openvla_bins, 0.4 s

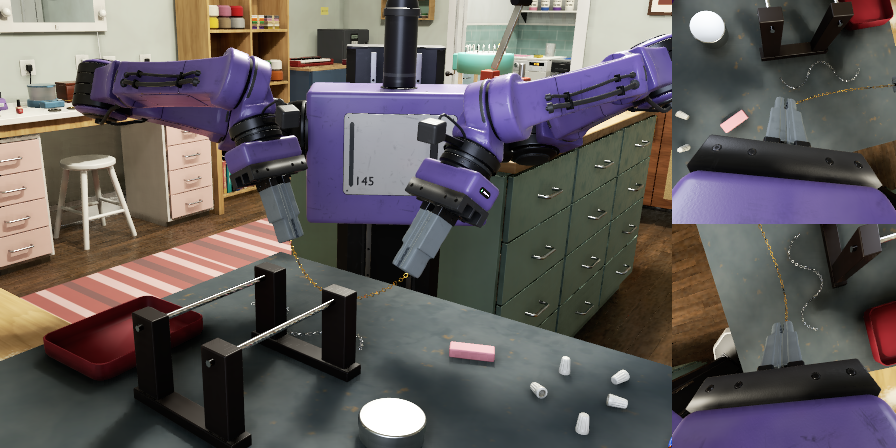R -63 10 874, 31 95 -3, -69 21 -69, 3. L 87 45 769, -51 86 -5, -53 -27 81, 3. Camera 1225, 1 -95 -30

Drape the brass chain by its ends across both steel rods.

109 95 78 123 149 132 0 111 96 77 114 121 151 0
